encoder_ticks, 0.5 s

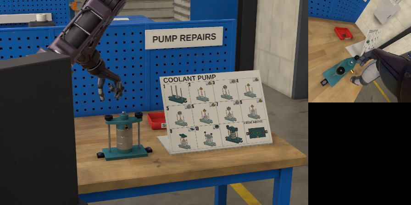R joints 11 136 -50 124 77 -58 126, 226 -538 236, 0 0 -100, -22 -97 0, 40, tips 13 13 104, 20 65 105, 5 65 105, -8 34 55, -18 33 50. Torso joints 678. Base. Camera -1015 493 712, 67 -68 -30, -71 -70 0
2174,3593,1475,3454,2919,1388,3487,40,13,13,104,20,65,105,5,65,105,-8,34,55,-18,33,50,678,0,0,2048

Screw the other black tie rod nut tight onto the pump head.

2356,3621,1368,3503,2827,1467,3255,40,13,13,104,20,66,105,5,65,105,-8,34,55,-17,33,50,677,0,0,2048
